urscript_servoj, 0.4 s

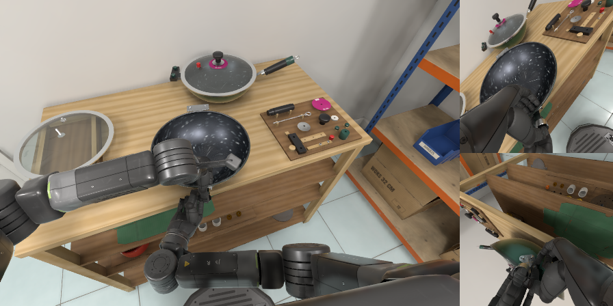R joints 22 -3 -83 80 -55 -101 -87, 388 20 71, 87 -30 40, 36 -18 -91, 4, tips 19 33 105, 19 59 107, 7 44 76, -10 41 67, -22 40 60. L joints 60 25 -82 114 40 -86 78, 368 -3 90, -23 -7 -97, -96 17 22, 43, tips 15 -17 124, 21 -77 125, 4 -72 125, -12 -72 122, -27 -71 109. Torso joints 386. Base. Head -10 52. Camera 65 -12 631, 60 -11 -79, -17 -98 0
servoj([0.3762, -0.0541, -1.4460, 1.4040, -0.9564, -1.7591, -1.5122]) # right
rq_move(246) # right
set_thumb([0.019, 0.033, 0.105]) # right
set_index([0.019, 0.059, 0.107]) # right
set_middle([0.007, 0.044, 0.076]) # right
set_ring([-0.010, 0.041, 0.067]) # right
set_little([-0.022, 0.040, 0.060]) # right
servoj([1.0387, 0.4292, -1.4227, 1.9970, 0.6994, -1.4953, 1.3632]) # left
rq_move(141) # left
set_thumb([0.015, -0.017, 0.124]) # left
set_index([0.021, -0.077, 0.125]) # left
set_middle([0.004, -0.072, 0.125]) # left
set_ring([-0.012, -0.072, 0.122]) # left
set_little([-0.027, -0.071, 0.109]) # left
set_torso([0.386])
set_base([0.000, 0.000, 0.0000])
set_head([-0.1736, 0.9088])

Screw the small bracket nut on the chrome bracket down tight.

rq_move(255) # right
set_thumb([0.017, 0.037, 0.106]) # right
set_index([0.018, 0.057, 0.108]) # right
set_middle([0.007, 0.043, 0.075]) # right
set_little([-0.021, 0.040, 0.061]) # right
servoj([1.0376, 0.4294, -1.4226, 1.9948, 0.7023, -1.4938, 1.3622]) # left
rq_move(181) # left
set_thumb([0.015, -0.029, 0.123]) # left
set_index([0.021, -0.072, 0.125]) # left
set_middle([0.004, -0.068, 0.125]) # left
set_ring([-0.012, -0.070, 0.122]) # left
set_base([0.000, 0.000, 0.0001])
